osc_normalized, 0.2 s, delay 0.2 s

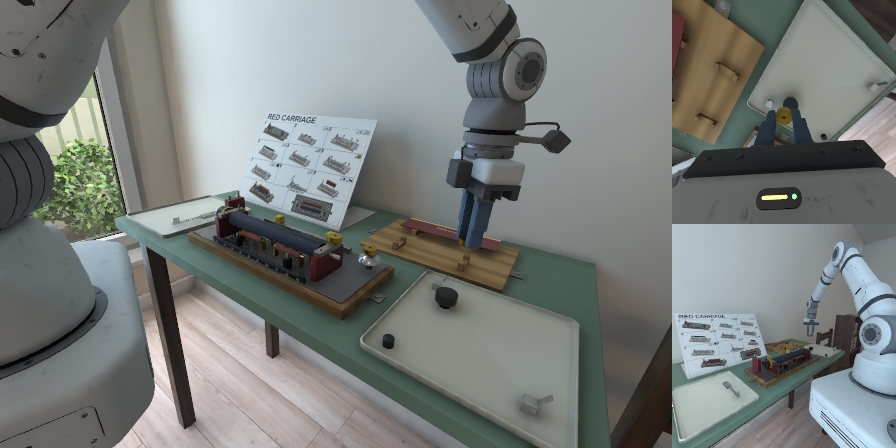R 600 -172 124, 0 0 -100, -55 -84 0, 22. Base. Camera 179 -402 307, 55 75 -37, 81 -58 4

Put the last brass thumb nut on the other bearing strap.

[-0.102, 0.205, 0.015, -0.005, 0.010, 0.501, 0.99, 0.000, 0.000, 0.000]
